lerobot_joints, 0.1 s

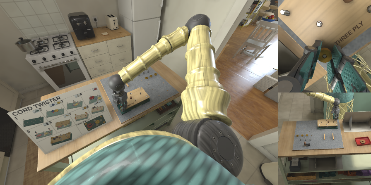R joints 114 51 52 138 -94 -66 146, 492 -176 990, 0 0 -100, -89 -45 0, 23. Torso joints 750. Base. Head -36 50. Camera 112 -46 1594, 52 -38 -76, -59 -81 0
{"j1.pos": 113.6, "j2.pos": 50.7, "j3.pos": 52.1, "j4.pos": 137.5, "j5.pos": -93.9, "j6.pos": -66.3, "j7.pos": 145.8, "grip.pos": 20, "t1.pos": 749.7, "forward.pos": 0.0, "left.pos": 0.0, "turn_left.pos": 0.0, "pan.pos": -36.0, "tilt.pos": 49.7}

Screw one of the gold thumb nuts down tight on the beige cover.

{"j1.pos": 113.5, "j2.pos": 50.9, "j3.pos": 52.2, "j4.pos": 137.5, "j5.pos": -93.9, "j6.pos": -66.4, "j7.pos": 149.7, "grip.pos": 32, "t1.pos": 749.6, "forward.pos": 0.0, "left.pos": 0.0, "turn_left.pos": 0.0, "pan.pos": -36.0, "tilt.pos": 49.7}
